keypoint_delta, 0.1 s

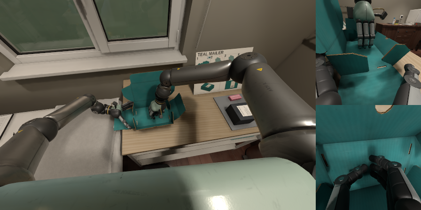R -17 648 373, -20 98 -3, -96 -20 -19, 4, tips 0 -11 144, 23 10 147, 0 11 147, -23 11 147. L -154 635 367, 98 18 -9, -10 2 -99, 126, tips 0 94 133, 23 -98 132, 0 -86 141, -23 -99 132. Base. Head -5 55. Camera 670, 0 82 57, 100 0 0

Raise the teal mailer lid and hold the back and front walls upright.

R501510500514504501485497495t500485505i500500500m500500500r500500499 L500501498500501500500500500t500500500i500496497m500505503r500500500 B500500500 E500500
